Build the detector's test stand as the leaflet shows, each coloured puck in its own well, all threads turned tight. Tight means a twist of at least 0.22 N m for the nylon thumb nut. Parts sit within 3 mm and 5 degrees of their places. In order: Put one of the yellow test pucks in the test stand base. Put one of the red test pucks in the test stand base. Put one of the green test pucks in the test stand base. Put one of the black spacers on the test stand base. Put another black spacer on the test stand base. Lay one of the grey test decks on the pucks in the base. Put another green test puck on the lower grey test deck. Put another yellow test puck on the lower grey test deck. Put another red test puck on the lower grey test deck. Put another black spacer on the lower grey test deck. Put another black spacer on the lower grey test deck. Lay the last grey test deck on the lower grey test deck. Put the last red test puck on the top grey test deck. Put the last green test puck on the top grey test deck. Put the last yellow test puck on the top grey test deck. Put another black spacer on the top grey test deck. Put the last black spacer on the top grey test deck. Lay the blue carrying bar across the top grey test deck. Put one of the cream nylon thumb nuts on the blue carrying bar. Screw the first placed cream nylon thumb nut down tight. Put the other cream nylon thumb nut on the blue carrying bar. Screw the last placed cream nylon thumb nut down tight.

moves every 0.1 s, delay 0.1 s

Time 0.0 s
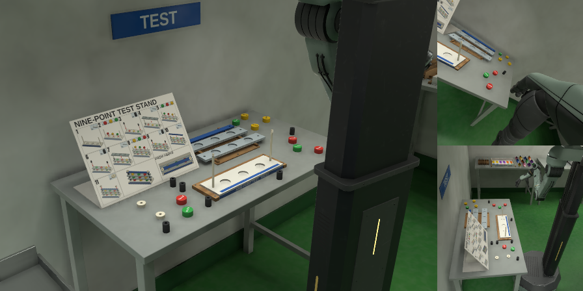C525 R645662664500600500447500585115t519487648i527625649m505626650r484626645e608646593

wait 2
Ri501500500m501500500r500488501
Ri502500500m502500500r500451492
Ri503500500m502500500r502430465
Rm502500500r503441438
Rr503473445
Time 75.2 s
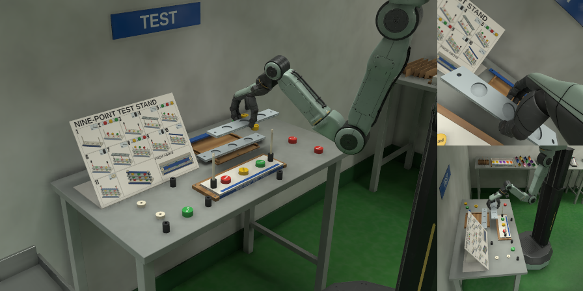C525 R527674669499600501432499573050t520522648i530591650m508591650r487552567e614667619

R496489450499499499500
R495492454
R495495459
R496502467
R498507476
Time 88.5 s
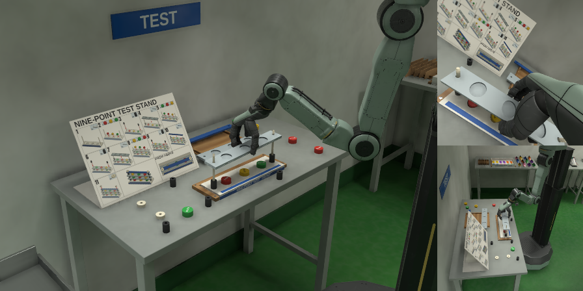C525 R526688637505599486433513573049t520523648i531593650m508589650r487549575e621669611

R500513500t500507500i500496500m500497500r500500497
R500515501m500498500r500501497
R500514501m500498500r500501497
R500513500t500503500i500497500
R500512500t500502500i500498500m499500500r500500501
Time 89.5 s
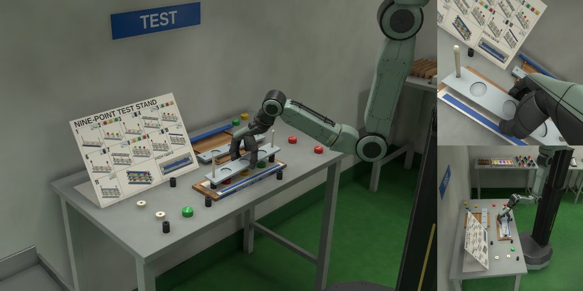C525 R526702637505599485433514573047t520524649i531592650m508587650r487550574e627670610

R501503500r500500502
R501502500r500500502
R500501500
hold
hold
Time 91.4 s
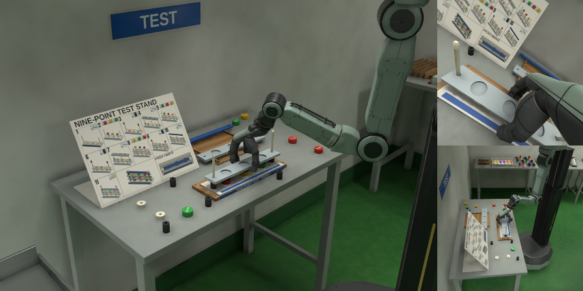C525 R526703637505599485433514573069t520513649i531600650m509601650r487549579e628670610

R498494500508500503500
R499489500508500503500
R499484498506500502500
R497480495503498501500
R491474490500495500500
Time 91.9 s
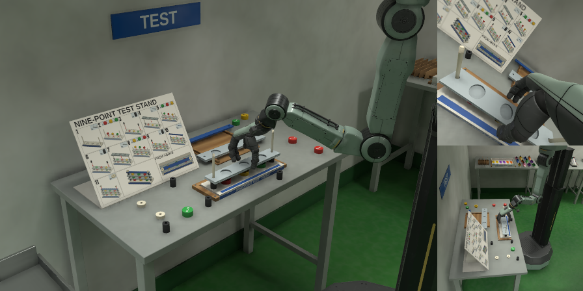C525 R526699637501600498432502574068t520513649i531600650m508600650r487549579e629670610

R484469481500492500500
R479466474500490500500
R476466470500489500500
R474467468500488500500t500504500i500497500m500496500
R473468467500488500500t500507500i500493500m500493500
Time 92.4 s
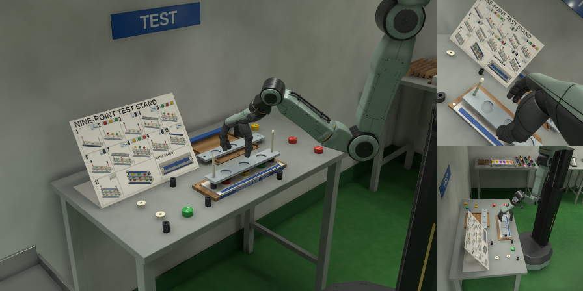C525 R517682626500600499422501563068t520513649i531600650m508600650r487549579e616669610

R472473466500489500500t500505500i500495500m500495500
R471481464500489500500t500504500i500495500m500495500
R471493463499489500500t500503500i500495500m500495500
R471508464499489500500t500503500
R472521466500489501500t500504500
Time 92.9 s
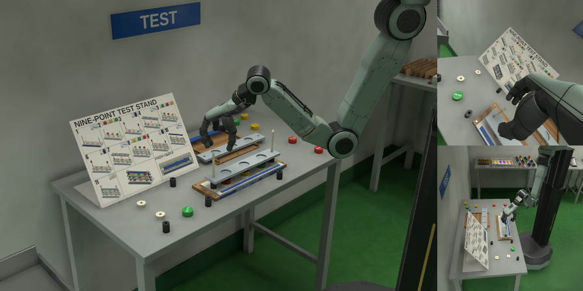C525 R501670607501600500410501544054t520519649i531592650m508592650r487549579e598664605

R474530467500489501500i500498500m500498500
R476535469499489501500t499500500i500499500m500499500
R476536470499489502500t500501500
R478535473499489502500i500501500
R481532477500490501500t500501500
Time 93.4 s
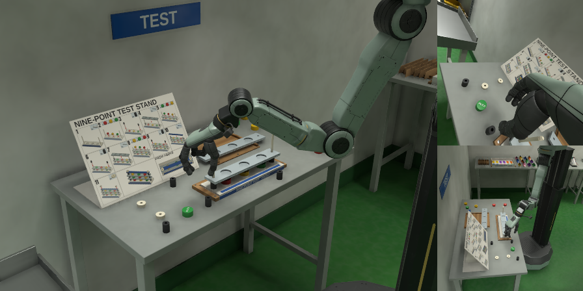C525 R485687587501600500402501522047t519522649i531589650m508589650r487549579e593661601

R485528481500492501500
R488524485499494502500
R492520490499497501500
R496515496
R499510499
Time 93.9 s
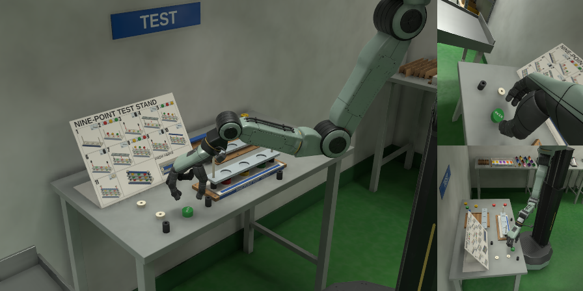C525 R478700578501600501401501510047t519523649i531589650m508589650r487549579e590660599

hold
hold
hold
R500508500
R500516500
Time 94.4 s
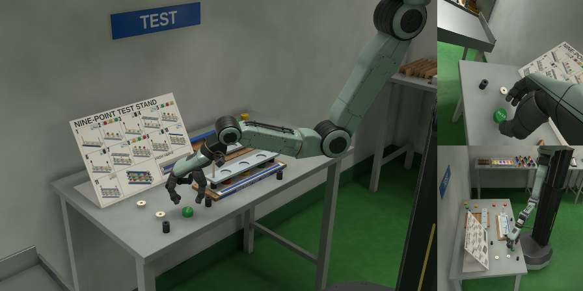C525 R478702578500600500401500511047t519523649i531589650m508589650r487549579e591660599

R500518500
R500516501t500502500i500498500m500498500
R500512501t500503500
R500508500t500508499i500496499m500496499r500500498
R500504500t500501500i500499500m500499500r500500501
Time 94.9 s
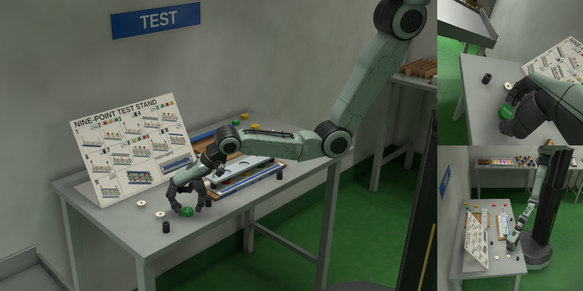C525 R478710578500600500401500511044t520524649i531588650m508587650r487549579e592661599

Rm500501500
hold
Rt500501500i500499500m500498500
Rt500505500i500495500m500494500
Ri500492500m500491500
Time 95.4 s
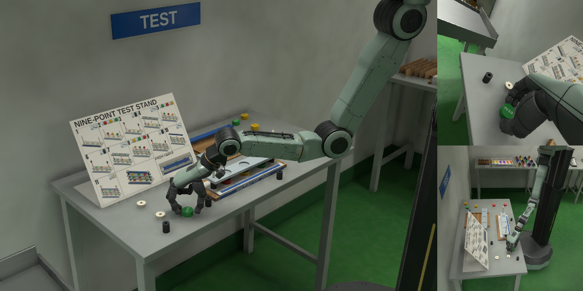C525 R478711578500600500401500511040t519527649i531586650m508586650r487549580e592661599

Rt500504500i500495500m500495500
Rt500504500i500495500m500495500
Rt500503499i500499499m500499499r500500499
Rt500508498i499497499m500497499r500500497
Rt501513497i499495499m499495498r500500496
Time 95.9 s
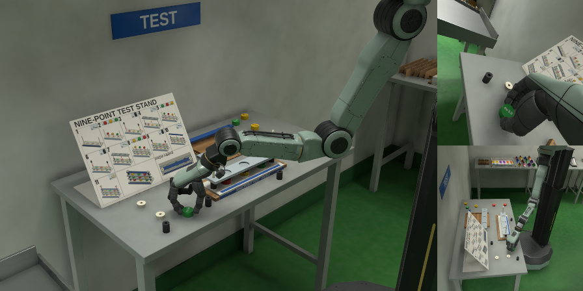C525 R478711578500600500401500511030t520531649i531580650m508579650r487549580e592661599

Ri499494499
Rt501513497i499492498m500493497r500500497
Rt501513497m500492498r500500497
Rm500493498r500500497
Rr500501497
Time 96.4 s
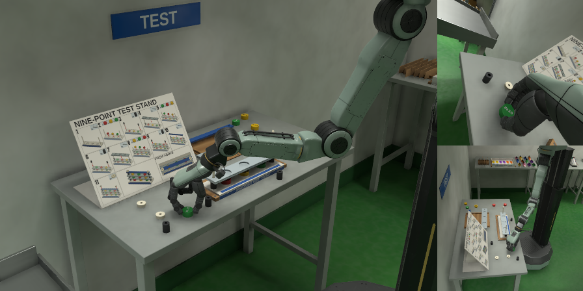C525 R478711578500600500401500511028t520532648i530579650m508579650r487549574e592661599

R501498500t501514497r500501497
R502490501r500501497
R505480502r500501497
R514472505r500501497
R524468509
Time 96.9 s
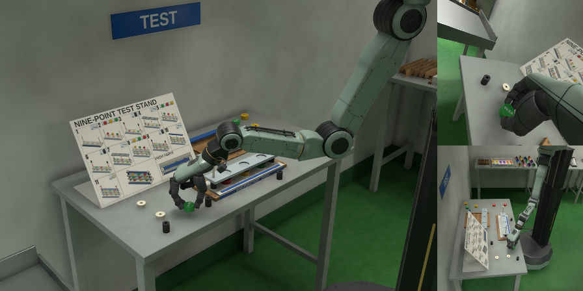C525 R480705579500600500401500511028t520532648i530579650m508579650r487551569e593661599

R532468513500500500500
R536469516
R537471519
R536472521500501499500
R531472526
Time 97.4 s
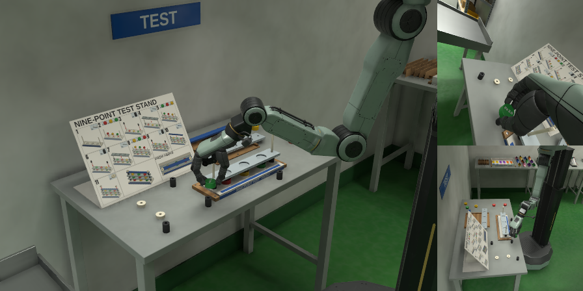C525 R498688587498600500401498511028t520532648i530579650m508578650r487551568e605666603

R524470532
R517470537
R510472540
R505476542500501499500
R502481542
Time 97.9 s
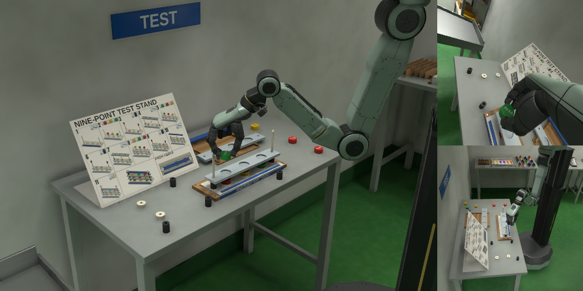C525 R508672606499600500401499512028t520532648i530579650m508578650r487551568e609667608

R501492536
R501506527
R501522518
R501534511
R501537505501501500500
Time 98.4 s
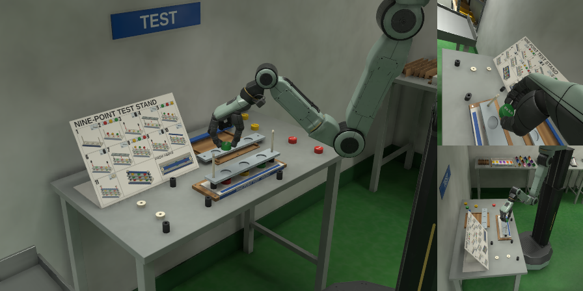C525 R509675621500600499401500512028t520532648i530579650m508579650r487551568e608667613

R500536501
R500531500
R500525500
R500517500
R501511500
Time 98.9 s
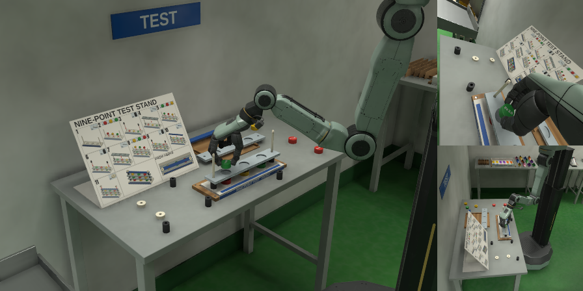C525 R509692622500600500401500513028t520532648i530579650m508579650r487551568e617669612

R501506500
hold
Rt500514496m500493497r500501499
hold
hold
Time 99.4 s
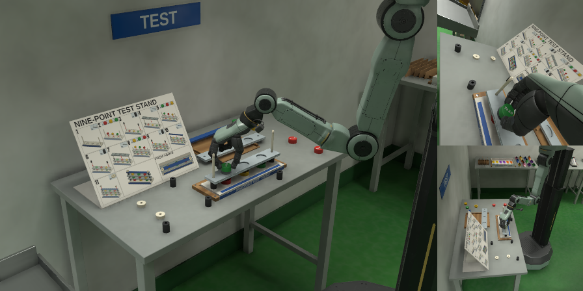C525 R509695622500600500401500513028t519532648i530579650m508578650r486552567e619669611

R499502500
R499504501
R500505501
R501505500
R500505500
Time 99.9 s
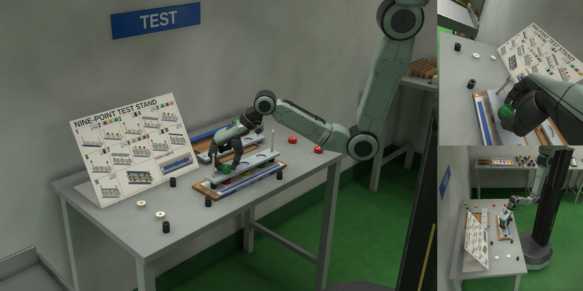C525 R509696622500600500401500513028t519532648i530579650m508578649r486552567e619669611

R500504500
R500503500
hold
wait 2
Rt500508498i500496499m500496499
Rt500501500i500499500m500499500
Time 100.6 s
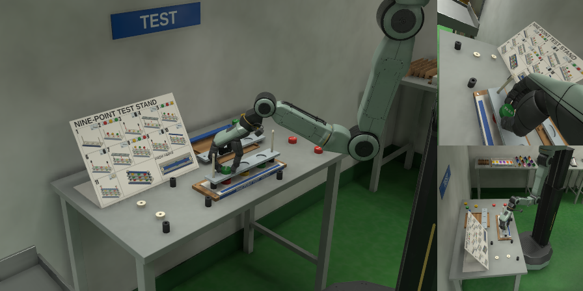C525 R509698622500600500401500513028t519532648i530579650m508578649r486552567e620669611

Rt500499500i500501500m500501500
hold
Rt500500499i500501500m500501500
Rt500499500i500501500m500501500
Rt500496500i500504500m500504500
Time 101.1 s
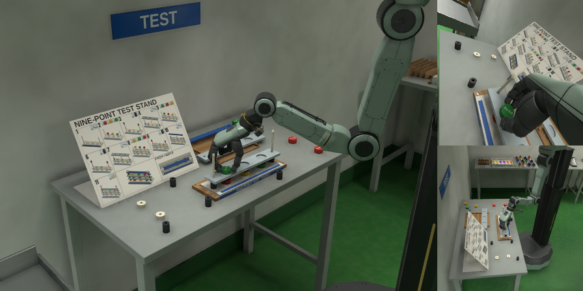C525 R509698622500600500401500513032t519530648i531581650m508580650r486552567e620669611

hold
Rt500498500m500504500r500498504
Rr500497507
R500495500t501498500i500503500m500504500r500497509
R501485501t501496500i500504500m500504500r500499507
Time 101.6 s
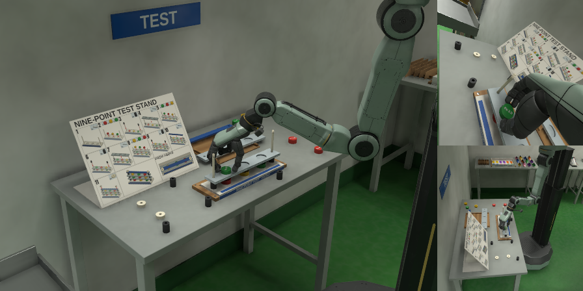C525 R509698622500600500401500513039t519527648i531585650m508585650r487550571e620669611

R501476506i500504500r500500505
R503472513r500500503
R506475523r500500502
R509483534
R511492543500501500500
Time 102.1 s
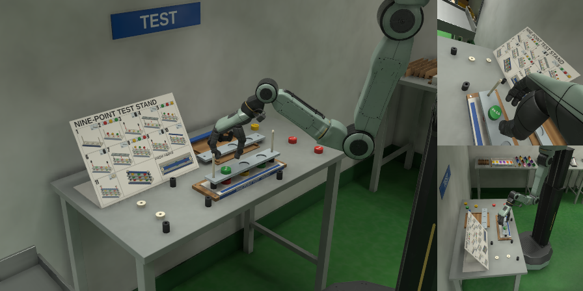C525 R510686628499600500401499513047t520523648i531589650m508589650r487548579e616668613

R513501548
R514505550500501499500
R513506550
R513507549501501500500
R513507550501501500500
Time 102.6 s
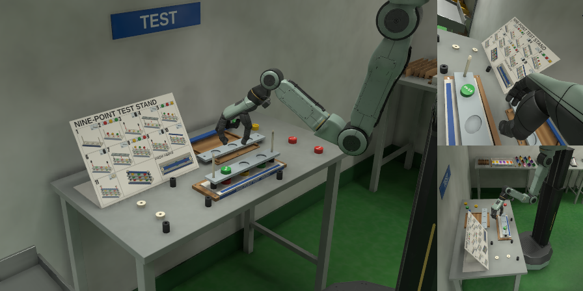C525 R518686657500600499401500514047t520523648i531589650m508589650r487549579e615668620

R514506550
R514506550500501500500
R513506550500502500500
R513506550
R513506549
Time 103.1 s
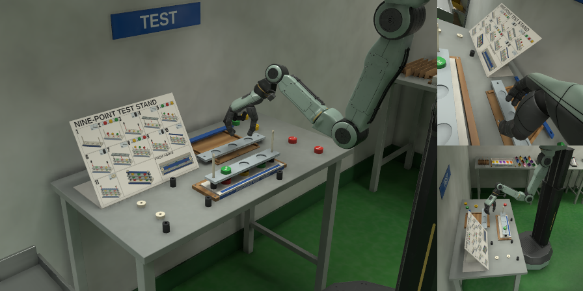C525 R525690682499600499401499516047t520523648i531589650m508589650r487549579e613666628

R514506549501501500500
R514506550
R514506550501501499500
R513506550
R513506550501502500500
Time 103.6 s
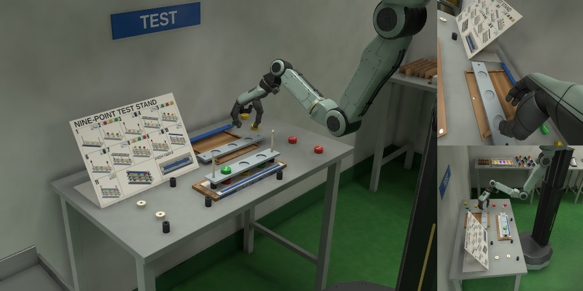C525 R532693710500600499402500517047t520523648i531589650m508589650r487549579e610661643

R513506549
R513506548
R513506545501501500500
R511506540
R509506533
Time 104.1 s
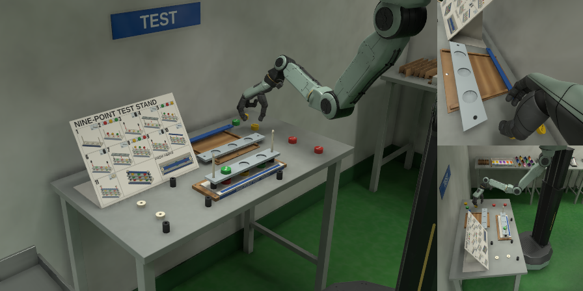C525 R540697739500600499402500519047t520523648i531589650m508589650r487549579e608650664

R507507527
R505508519
R503508511
R501507504
R500503501
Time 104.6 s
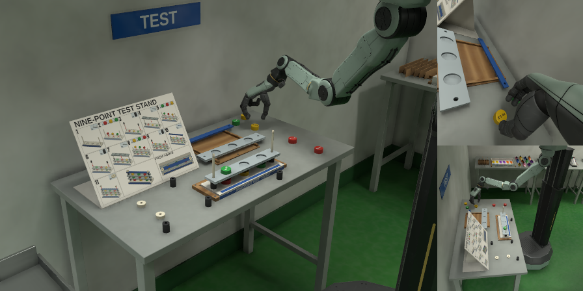C525 R543702751500600500402500520047t520523648i531589650m508589650r487549579e607645671

hold
hold
R500508500500501500500
R500516500
R500518499
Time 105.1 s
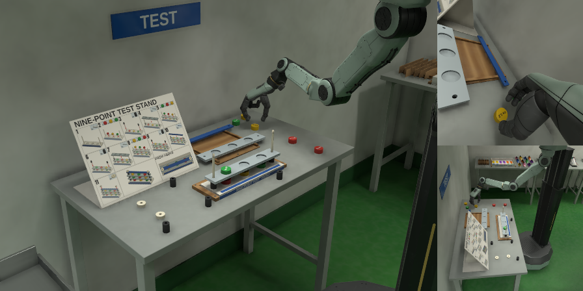C525 R543704751500600500402500520047t520523648i531589650m508589650r487549579e607645671

R500515500t500501500i500498500m500498500
R500512500t500502500i500499500m500499500
R500509500t500507499i500497499m500497499r500500498
Rt500499500i499500500m500499500r500500501
Rt500504500i500498500m500497500r500500499
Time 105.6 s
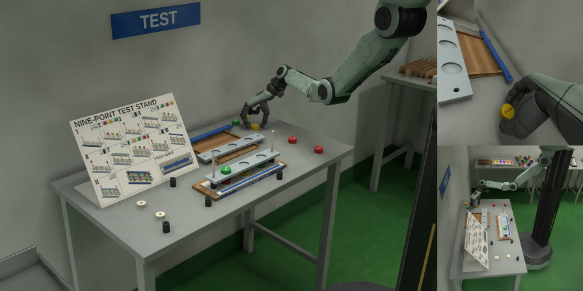C525 R543712751500600500402500520041t520527648i531587649m508586649r487549579e607645671

Rt500498501i500500501m500501501r500500501
Rt500502500i500499500m500499500
Rt500499500m500499500
Rt500503500i500496500m500495500
Rt500506500i500493500m500495500
Rt500509500i500496500m500495500
Rt499503500i500495500m500495500
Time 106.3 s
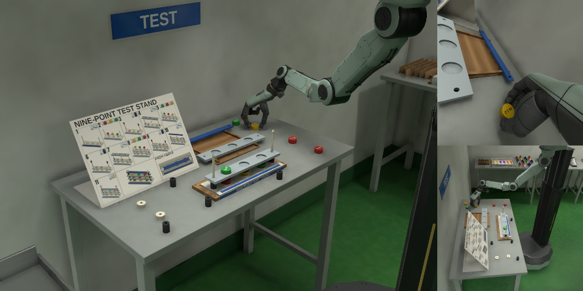C525 R543711751500600500402500520032t520530648i530582650m508581650r487549579e607645671

Ri500499500m500499500
Rt500505498i500496499m500496498r500500498
Rt501513497i499494498m500495497r500500496
Rt502514496m500494497
R500500500t502514497i499493499m499493498r500500497
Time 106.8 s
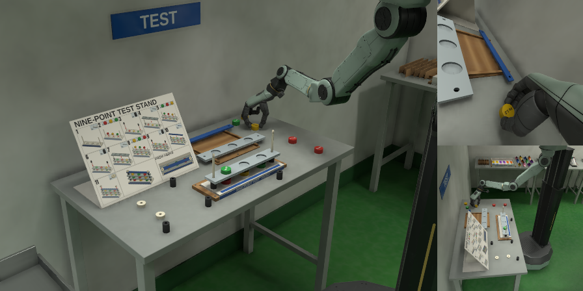C525 R543711751500600500402500520029t520532648i531579650m508579649r487549577e607645671

Rr500500497
Rt501513497i499493498r500500497
Rr500501497
Rr500501497
hold
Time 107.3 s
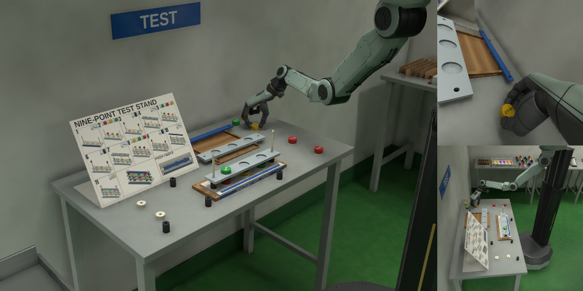C525 R543711751500600500402500520028t520532648i530579650m508579649r487549572e607645671

Rr500501497
R500494499
R500484498
R500474493r500501498
R500467485
R499467475
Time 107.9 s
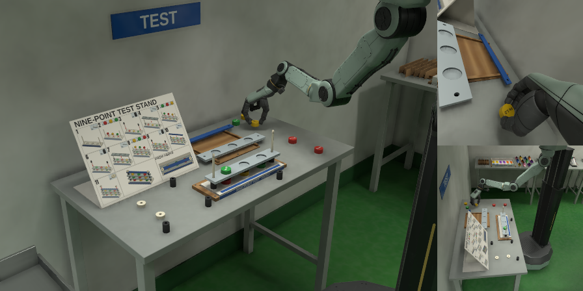C525 R543705750500600500402500520028t520532648i530579650m508579649r487551568e608646669

R499473466
R500479460
R499482455
R499484451
R499485449
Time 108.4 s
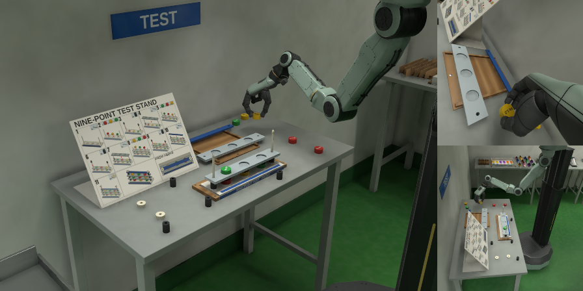C525 R543690731500600501402499521028t520532648i530579650m508579649r486551567e611656655

R499486449499501500500
R499486449
R499485449
R499485449
R499486449
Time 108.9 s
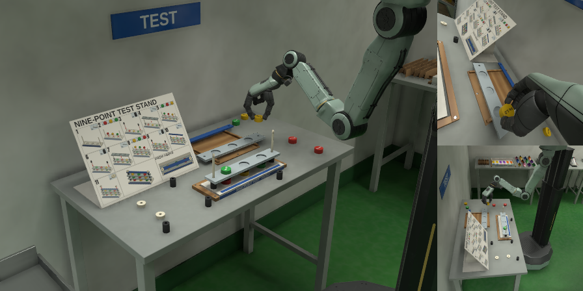C525 R543682703499600501402499522028t520532648i530579650m508579649r486551567e615665637

R499486449
R499485449
R499485449499500499500
R499487450
R499494452
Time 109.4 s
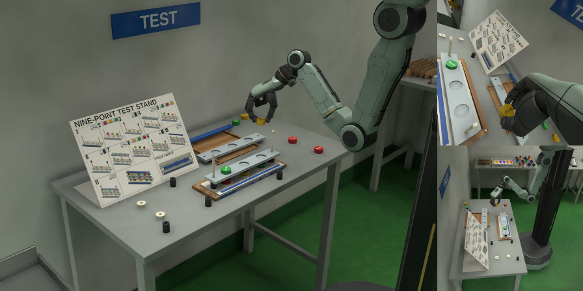C525 R542673675500600501402499522028t520532648i530579650m508579649r486551567e620668623

R499502458499501500500
R499514467t500513497
R499525477
R500533487
R500535495
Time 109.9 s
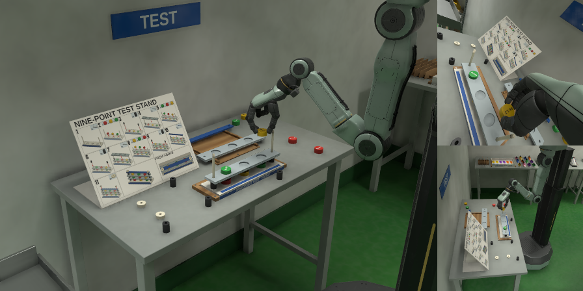C525 R542678654500600501403500523028t520532648i530579649m508579649r486551567e630670611

R500532498
R500526499
R500518500
R500511501
R500506500
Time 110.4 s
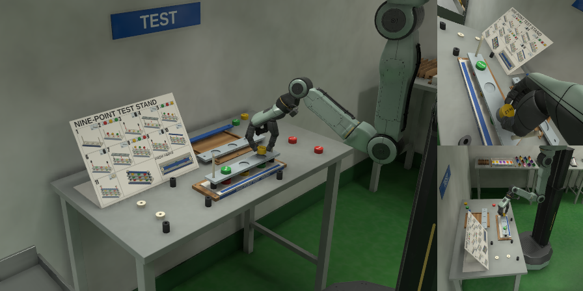C525 R542694652500600500403500523028t520532648i530579649m508579649r486551567e638670606

hold
hold
hold
R500501500
R500503501
R500505501
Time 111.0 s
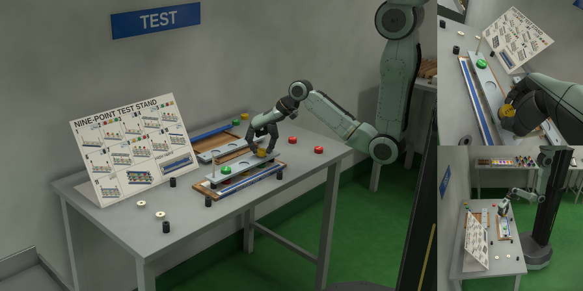C525 R542695652500600500403500523028t520532648i530579649m508579649r486551567e639670605

R500505500
R500505499
R500505500
R500503500
hold
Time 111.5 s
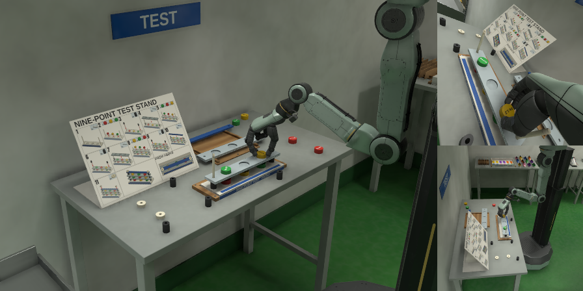C525 R542698653500600500403500523028t520532648i530579649m508579649r486551567e639670605

hold
Rt500510498i500495499m500496499
Rt500503500i500499500m500499500
Rt500499500i500501500m500501500
hold
Rt500499500i500501500m500501500
Ri500501500
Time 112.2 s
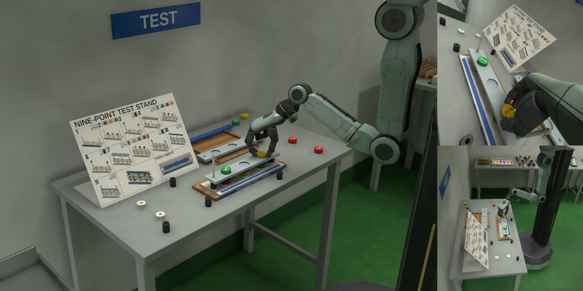C525 R542698653500600500403500523031t519530648i531581650m508581650r486551567e640670605

Rt500497500i500504500m500503500
Ri500503500
Rm500503500r500499502
Ri500501500m500502500r500498506
R500497500t500499500i500502500m500502500r500497508
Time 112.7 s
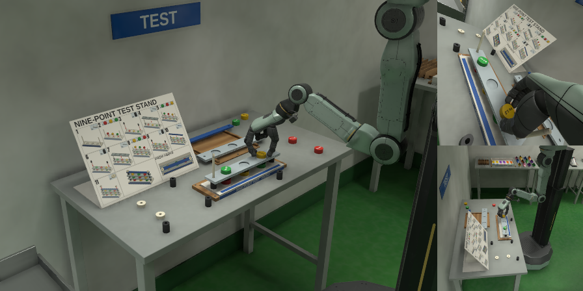C525 R542698653500600500403500523037t519528648i531584650m508584650r487551567e640670605

R500488500t500496500i500505500m500505500r500498508
R500476500r500499506
R500463500r500500504
R502455502
R507456505
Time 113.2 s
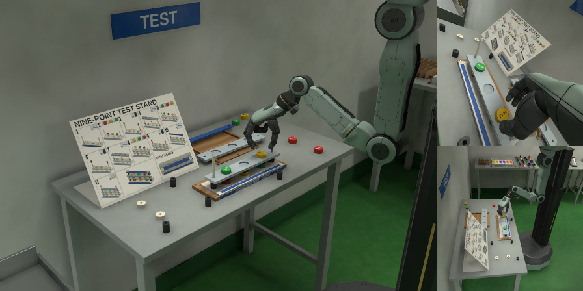C525 R542688653499600501403499523046t519524648i531589650m508589650r487548578e636670607

R514462509r500500501
R524474515
R532486521
R538497525
R541506526
